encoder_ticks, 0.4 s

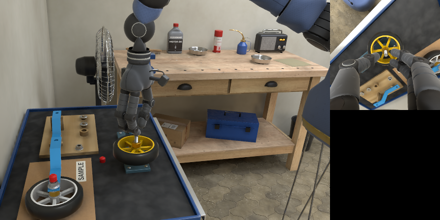R joints 120 31 -119 109 -68 19 120, 737 -136 127, 1 2 -100, 70 71 2, 27, tips 0 -25 177, 15 24 179, -15 24 178. Torso joints 733. Camera 910 666 531, -27 -87 -40, -96 28 5
3412,2397,689,3287,1271,2268,3416,27,0,-25,177,15,24,179,-15,24,178,733

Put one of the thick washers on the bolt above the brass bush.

3419,2398,694,3284,1263,2279,3413,27,0,-25,177,15,24,179,-15,23,178,733
